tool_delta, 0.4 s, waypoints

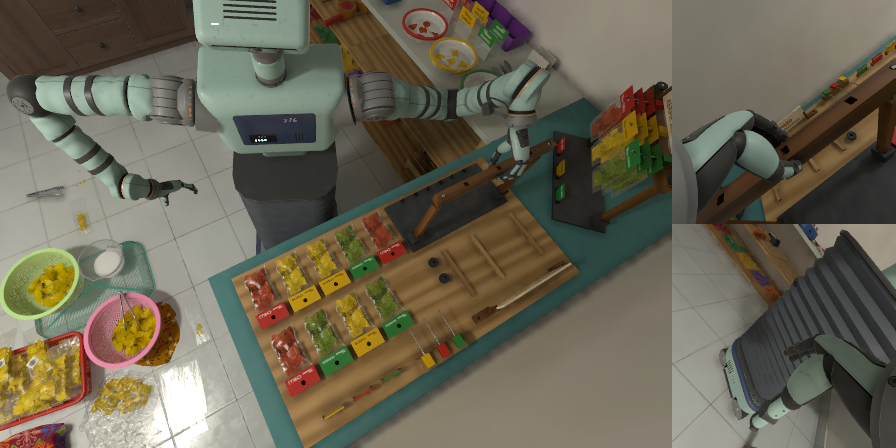R -497 1037 554, 0 100 -1, 82 1 57, 81, tips 13 -10 103, 18 89 104, 3 90 105. L 426 679 453, -19 98 -9, -46 -1 89, 20, tips 13 -23 104, 18 -55 105, 3 -55 105. Base. Camera 1749, 4 91 41, 100 -4 0

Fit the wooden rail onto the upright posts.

R500500500 L495500523500500500486t500490497i500505499m500503499 B500500500
